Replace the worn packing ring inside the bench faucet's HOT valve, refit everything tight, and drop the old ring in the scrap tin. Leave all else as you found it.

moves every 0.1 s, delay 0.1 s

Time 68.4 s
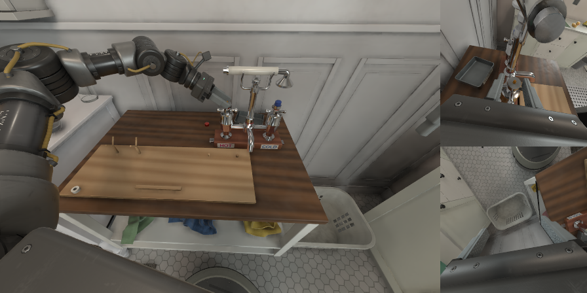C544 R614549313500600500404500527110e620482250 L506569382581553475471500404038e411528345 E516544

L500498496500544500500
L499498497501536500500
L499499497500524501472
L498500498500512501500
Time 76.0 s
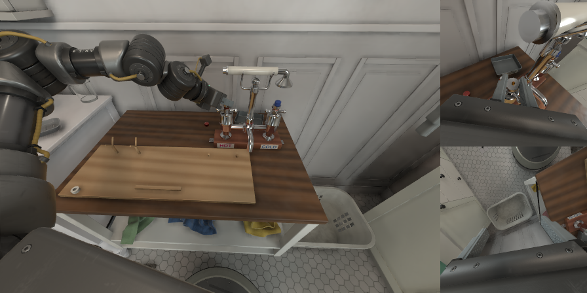C544 R614549313500600500404500527110e620483250 L506568384556554563575499434025e409518341 E516544

L497496499501467501500e583447491
R500500499 L498496499501476501500e567455485
L499497498501486500500e540472488
hold
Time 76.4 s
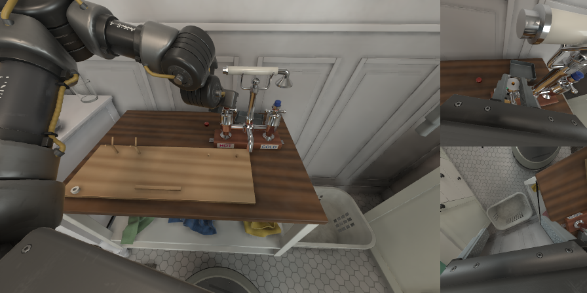C544 R614549313500600500404500527110e619483250 L505567384529553579594500465025e430504338 E516544

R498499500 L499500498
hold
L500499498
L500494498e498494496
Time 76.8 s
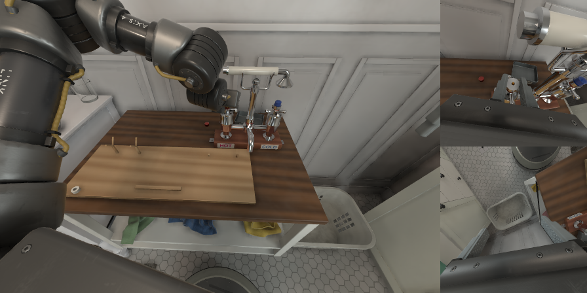C544 R614549312500600500404500527110e620483250 L505567384525553581595500470025e434502337 E516544

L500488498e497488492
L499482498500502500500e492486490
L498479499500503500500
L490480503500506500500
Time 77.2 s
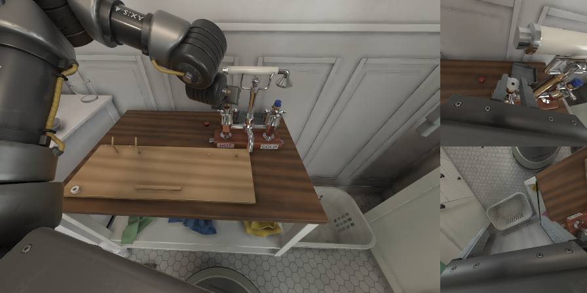C544 R614549313500600500404500527110e620482250 L505563384526553581595500470025e433499335 E516544

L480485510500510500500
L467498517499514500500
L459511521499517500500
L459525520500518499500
